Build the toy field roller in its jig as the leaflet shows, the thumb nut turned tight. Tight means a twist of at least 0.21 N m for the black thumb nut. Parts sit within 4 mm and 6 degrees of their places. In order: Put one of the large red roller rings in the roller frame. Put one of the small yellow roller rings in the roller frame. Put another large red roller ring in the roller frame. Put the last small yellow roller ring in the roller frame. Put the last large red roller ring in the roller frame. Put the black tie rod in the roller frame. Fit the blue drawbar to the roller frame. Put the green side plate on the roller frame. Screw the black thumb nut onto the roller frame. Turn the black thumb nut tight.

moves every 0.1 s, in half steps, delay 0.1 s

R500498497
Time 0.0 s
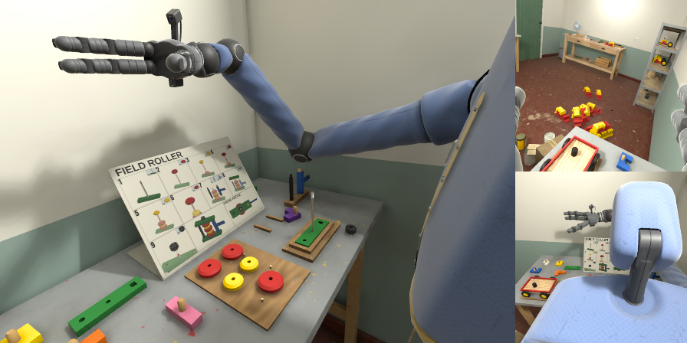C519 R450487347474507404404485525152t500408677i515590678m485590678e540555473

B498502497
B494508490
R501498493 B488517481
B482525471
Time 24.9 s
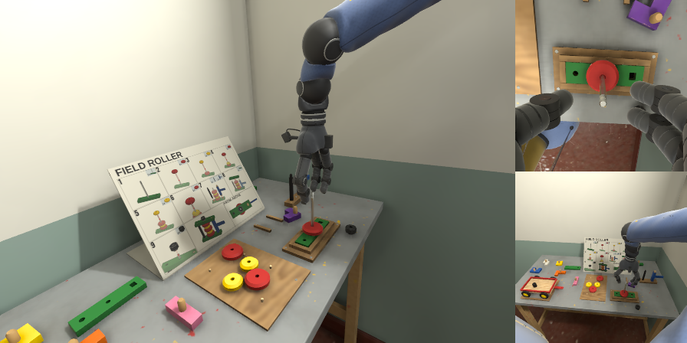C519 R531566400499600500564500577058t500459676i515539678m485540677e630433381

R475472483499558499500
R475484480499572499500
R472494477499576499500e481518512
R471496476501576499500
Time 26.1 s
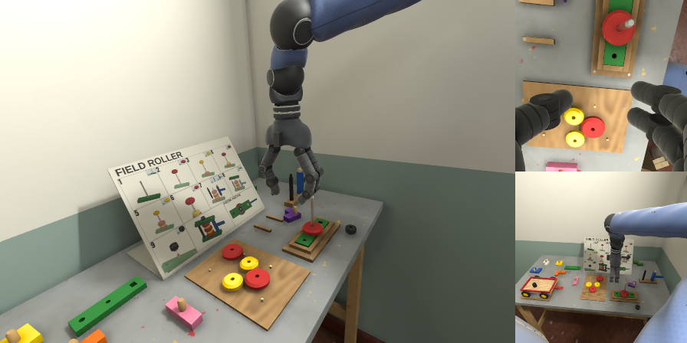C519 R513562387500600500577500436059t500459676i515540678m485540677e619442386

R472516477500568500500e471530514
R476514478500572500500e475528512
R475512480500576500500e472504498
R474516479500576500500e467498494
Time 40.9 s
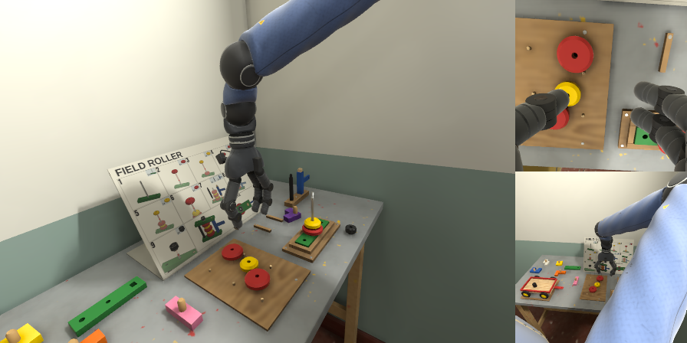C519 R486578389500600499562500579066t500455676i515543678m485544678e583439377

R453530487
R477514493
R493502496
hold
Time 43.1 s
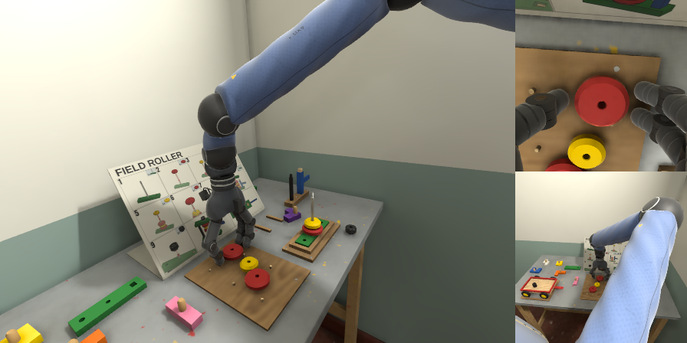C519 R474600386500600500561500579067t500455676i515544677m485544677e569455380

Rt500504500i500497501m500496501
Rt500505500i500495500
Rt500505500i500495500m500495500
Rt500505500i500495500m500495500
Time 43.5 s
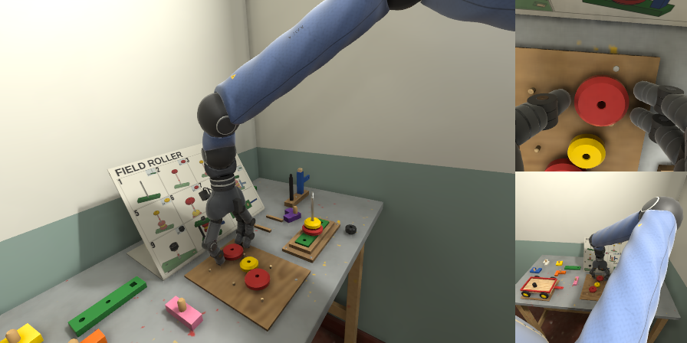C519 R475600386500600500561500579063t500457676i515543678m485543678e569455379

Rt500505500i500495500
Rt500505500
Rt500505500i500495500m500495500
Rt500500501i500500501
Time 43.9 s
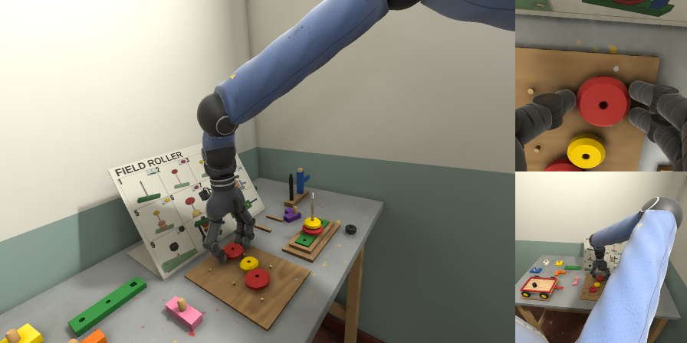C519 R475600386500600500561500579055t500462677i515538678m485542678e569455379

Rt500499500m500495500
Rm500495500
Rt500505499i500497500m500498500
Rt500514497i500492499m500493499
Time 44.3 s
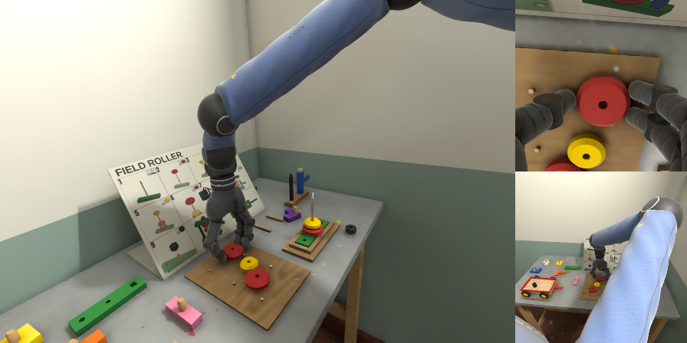C519 R475600386500600500561500579054t500462677i515537678m485538678e569455380

Rt500521494i500486497m500487497
Rt500522493i500483496m500484496
R500498497i500482496m500483496
R503476497t500520494e507486495
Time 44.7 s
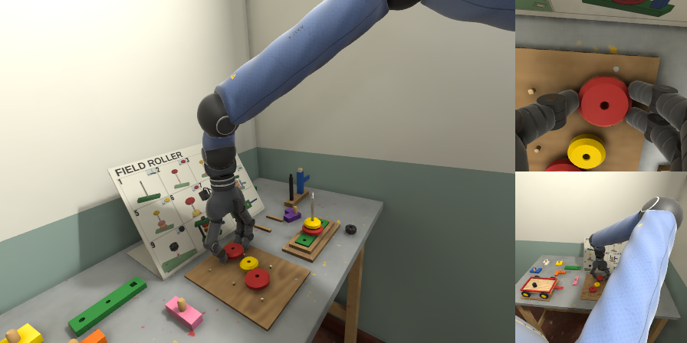C519 R474600386500600500561500579049t500466676i515537678m485538678e569455379

R510448501
R530426506
R550420510
R569424517
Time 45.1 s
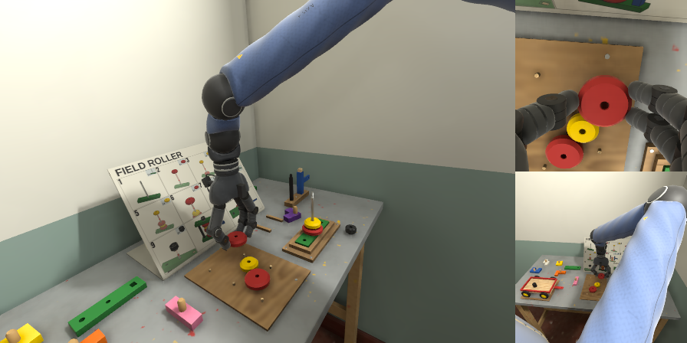C519 R479588387499600500561500579049t500466676i515537678m485538678e574448378

R577432519
R580434522
R580434522
R582436520
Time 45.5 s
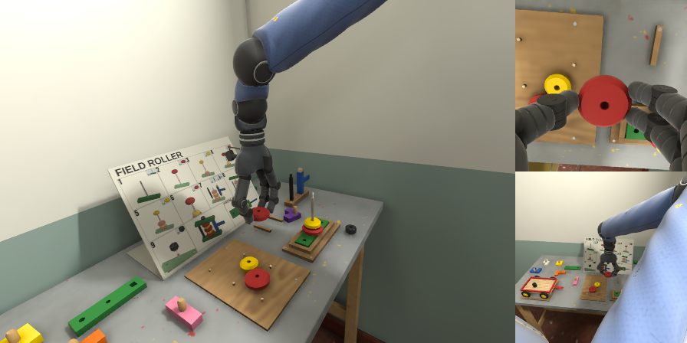C519 R496574391499600500561501579049t500466676i515537678m485538678e592436378

R583440519e579456485
R586450522
R589462521
R582480520
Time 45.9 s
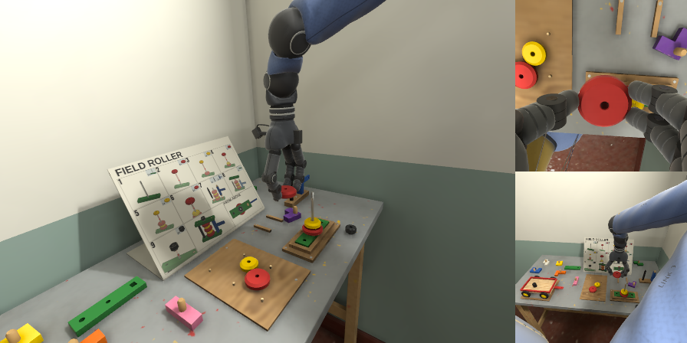C519 R515562396499600500561501579049t500466676i515537678m485538678e611426375

R570492518
R554504512
R541508508
R524506503
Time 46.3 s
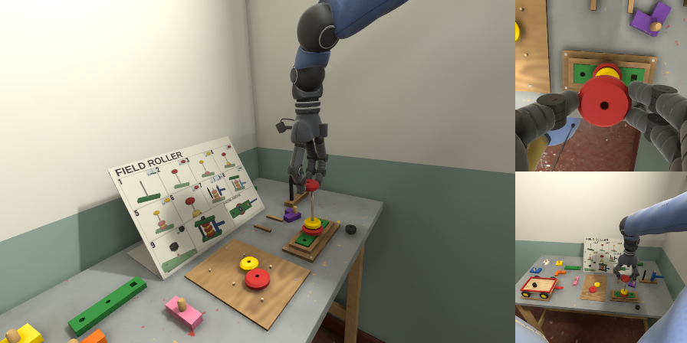C519 R529562400499600499561501579049t500466676i515537678m485538678e625425374

hold
hold
hold
hold
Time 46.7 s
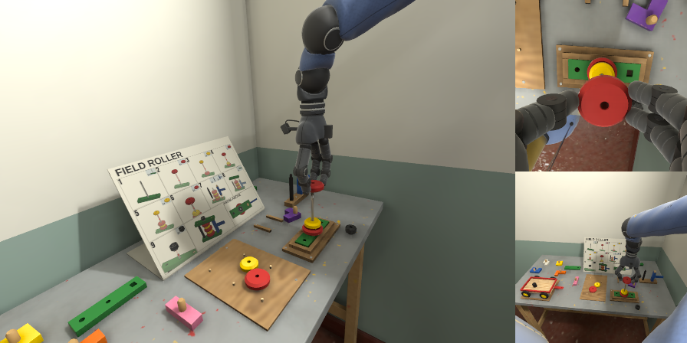C519 R531562400500600499561501579049t500466676i515537678m485538678e628425375

R497506497
R494514497
R494514497
R497510497
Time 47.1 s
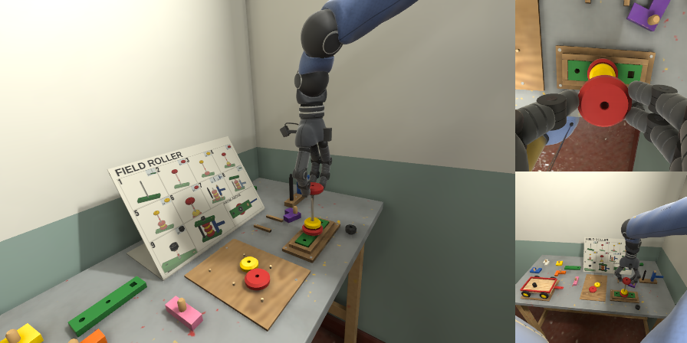C519 R531564400500600499561501579049t500466676i515537678m485537678e627426375

R500506497
hold
hold
R499516499e492508506
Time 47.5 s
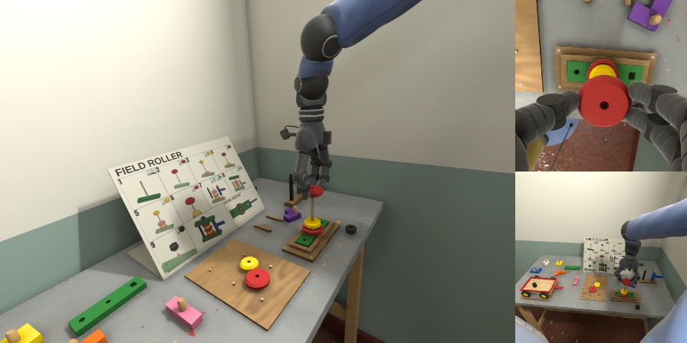C519 R531566400500600499561501579049t500466676i515536678m485537678e626427376

R499538499
R499558499
R499566499
R500558497
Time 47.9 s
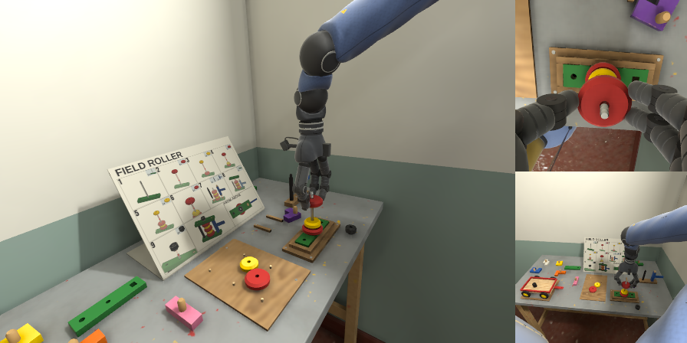C519 R531576400500600499561501579049t500466676i515536678m485537678e624431379

R500546497
R500532497
R500522497
R499510499
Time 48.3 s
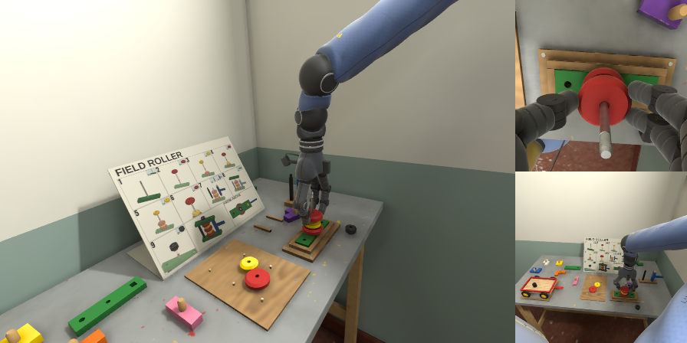C519 R531585400500600499561501579049t500466676i515536678m485537678e622438383

hold
hold
Rt500510498i500491499m500492499
R499498499t500499500i500499500m500499500
Rt500499500i500502500m500502500
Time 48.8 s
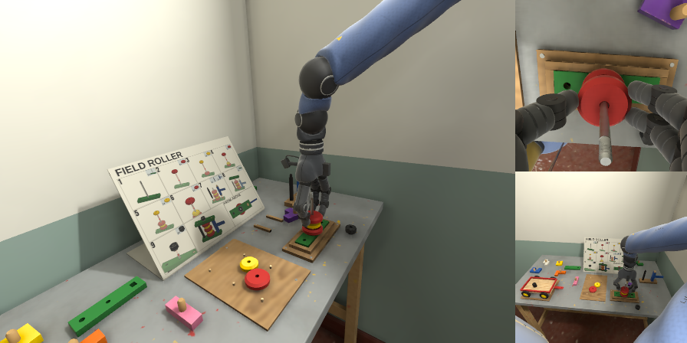C519 R531586400500600500561501579049t500465676i515536678m485537678e622439384

R499494499t500498500i500503500m500503500
R499472499t500498500i500504500m500504500
R499446499e509470481
R500422497t500497500i500501500m500501500e513456471
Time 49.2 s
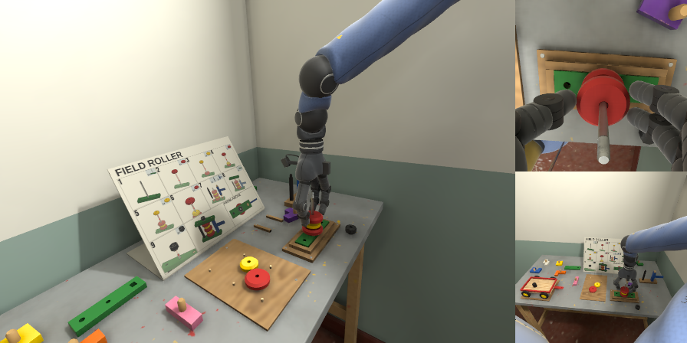C519 R531584400500600499561501579055t500462677i515539678m485540678e622437383

R497412494m500499500e514454467
R490416491500502500500
R477430484t500498500
R456454474500506497500t500499500
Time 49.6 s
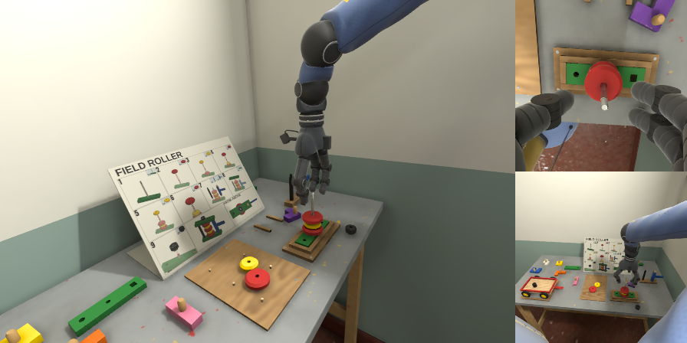C519 R530567400499600500561501579058t500460677i515540678m485541678e626427376

R439478463500508497500
R426504454500510500500
R420520448500512500500
R423536448500510500500e423528511
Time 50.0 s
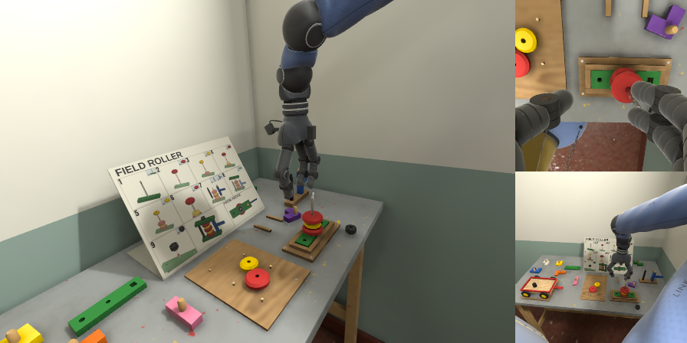C519 R518561393500600500566500575059t500459677i515540678m485540678e616425374

R426548451500510500500e421534512
R427556452501510501500e423544516
R428558454501510501500e424548518
R433558458500510503500e428548513
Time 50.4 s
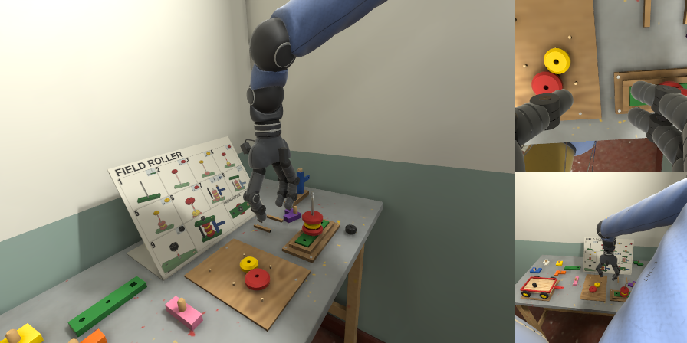C519 R502572382501600500572499570059t500459677i515540678m485540678e599432376

R439554460499508501500e432546509
R452544467500506500500e445540507
R463530475501506501500
R480514487
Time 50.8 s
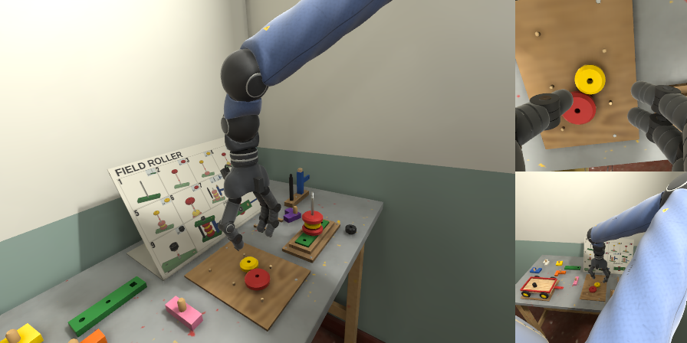C519 R489584374501600500576500565059t500459677i515540678m485540678e584441378

hold
hold
hold
R500522497
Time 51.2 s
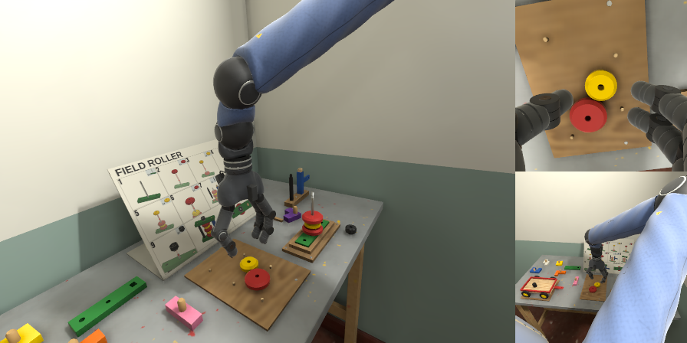C519 R486586373500600500577500564059t500459677i515540678m485540678e581443378

R500544494500498500500t500503500i500497500m500498500
R498552496t500502500i500498500
R498548496t500503500i500497500m500497500
R500540497t500499500i500499500m500499500
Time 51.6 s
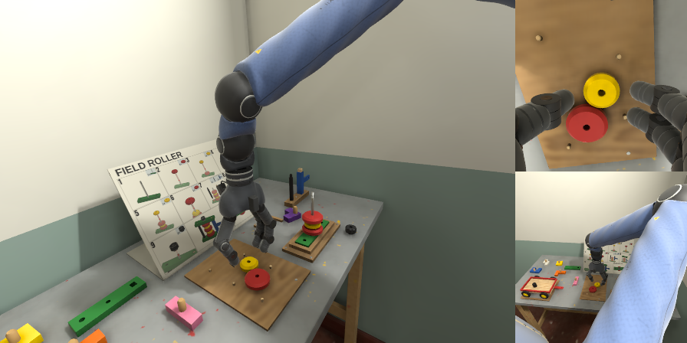C519 R486593373500600500576500565056t500461677i515539678m485539678e579448380

R500528497t500499500
R500514497t500499500
hold
hold
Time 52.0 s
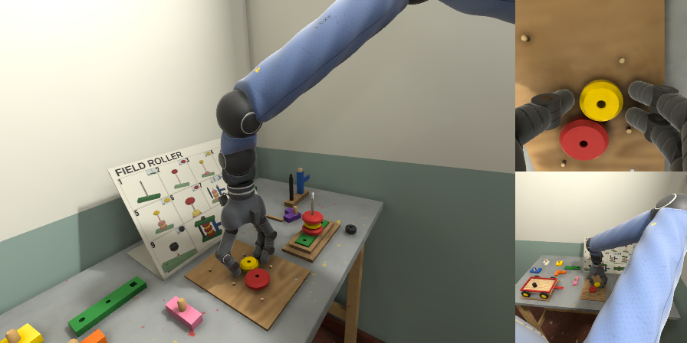C519 R486600373500600500576500565055t500460677i515538678m485538678e577452382

Rt500505500i500496500m500496500
hold
hold
Rt500505500i500495500m500496500
Rt500505500m500496500
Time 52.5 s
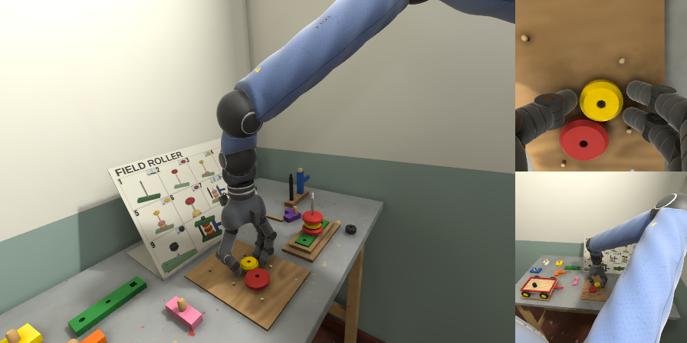C519 R486600373500600500576500565049t500464677i515536678m485535678e577452382

Rt500505500i500495500m500496500
Rt500505500i500496500m500496500
Rt500505500i500496500m500496500
Rt500505500i500496500m500496500
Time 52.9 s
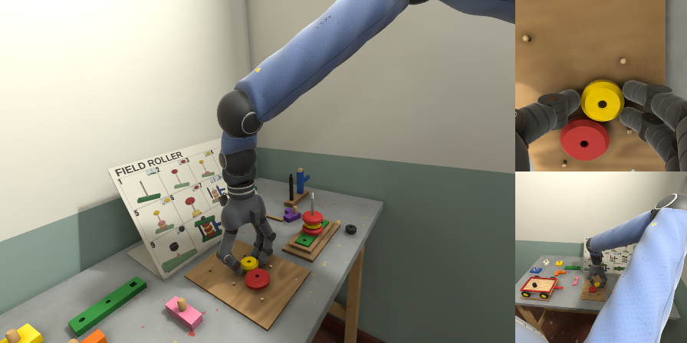C519 R486600373500600500576500565042t500467677i515531678m485531678e578452382

Rt500501499i500496500m500500501
Rt500504499i500498500m500498500
Rt500512496i500493498m500493498
Rt500520494i500488497m500488497
Rt500522493i500486496m500485496
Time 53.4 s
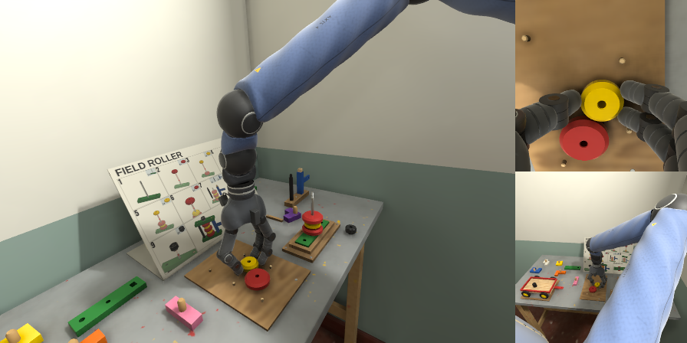C519 R486600373500600500576500565038t500469676i515529678m485529678e578452382

R500486497i500485496m500485496
R504458501m500484496
R519428509500498500500m500484495
R542414522500494500500e559438486
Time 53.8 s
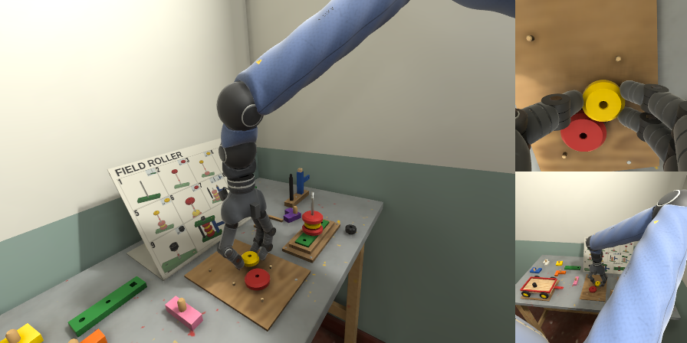C519 R487594373500600500576500565036t500471676i515528678m485529678e579450381

R560412535500492500500
R567418542500490500500
R570422545499490499500
R573424545499490499500
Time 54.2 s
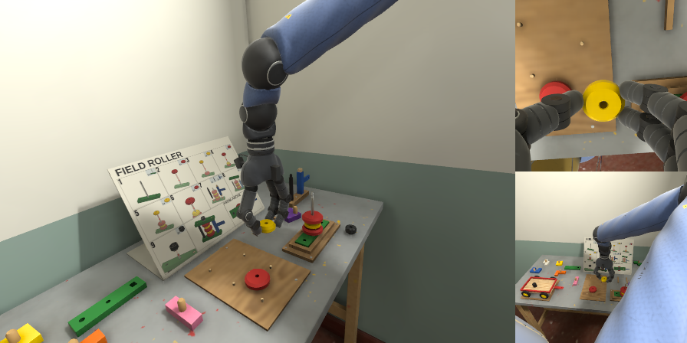C519 R500576381499600501572500570035t500471676i515527677m485529678e595436378

R576430545499490499500
R579440547500490497500
R577456549500490497500e567472486
R571478543499490499500e559482492
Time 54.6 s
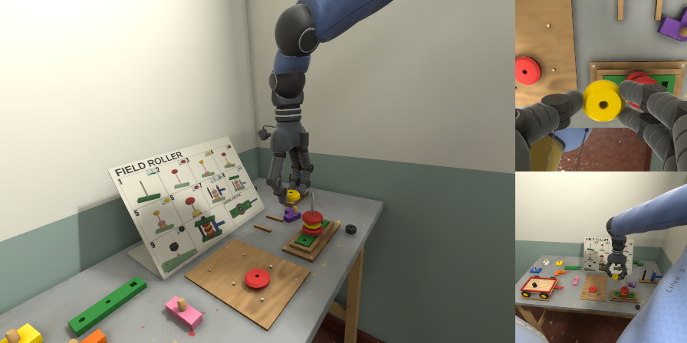C519 R517562392499600500566500575035t500471676i515527677m485529678e614427375

R560496535500490500500
R549508529501492499500
R532508521
R512502508
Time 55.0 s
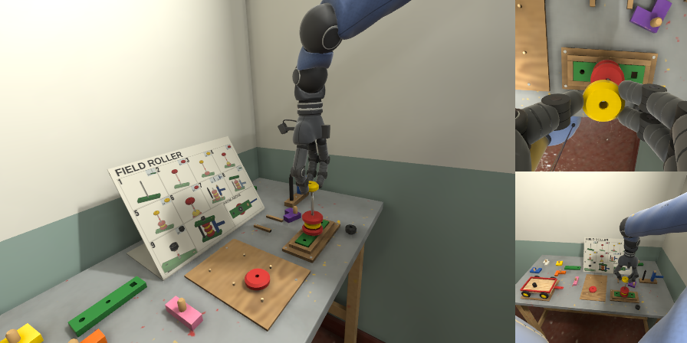C519 R530562399499600500561501579035t500471676i515526677m485529678e626424374

R501498499
hold
hold
R499504499
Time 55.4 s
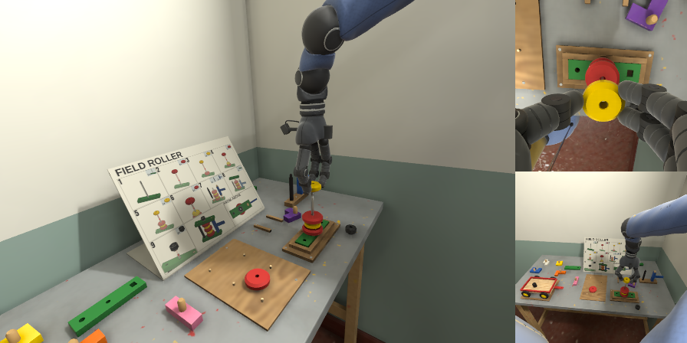C519 R531562400500600500561500579035t500471676i515526677m485529678e627425374

R499512499
R499514499
R500510497t500519494i500489497m500483495
R500506497
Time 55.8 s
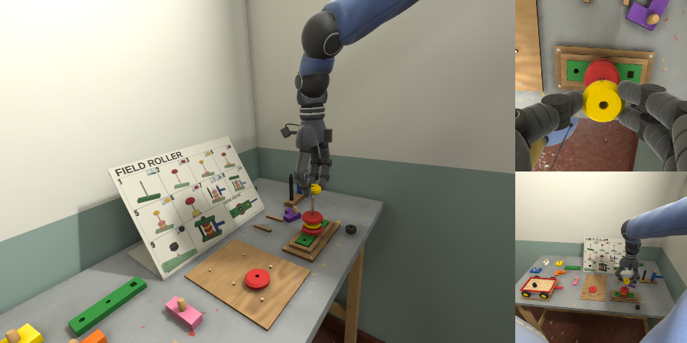C519 R531565400500600500561500579034t500471676i515525677m485529678e627426375

hold
hold
hold
hold
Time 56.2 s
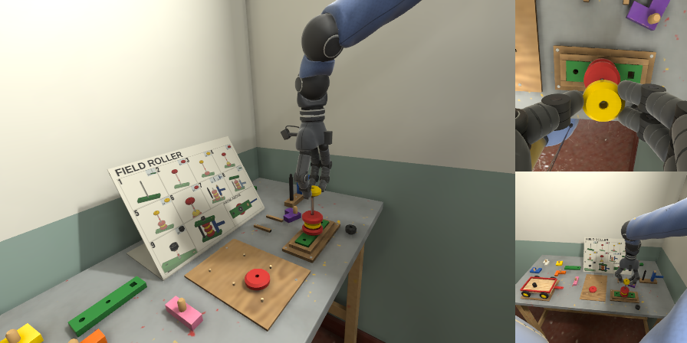C519 R531566400500600500561500579034t500471676i515526677m485529678e626426376

hold
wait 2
R499522499
R499548499
R499560499
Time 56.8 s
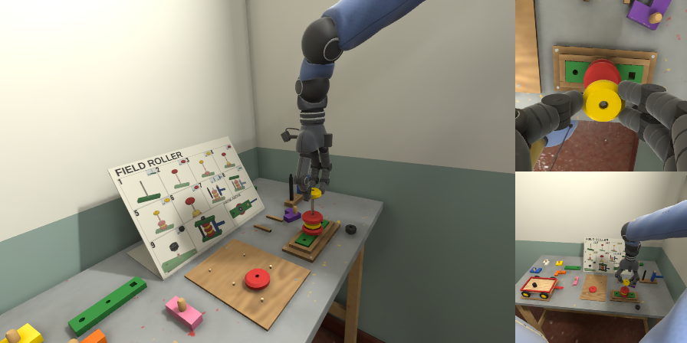C519 R531569400500600500561500579034t500471676i515526677m485529678e626427377

R498558496
R498544496e487528518
R498530496e491518510
R500512497
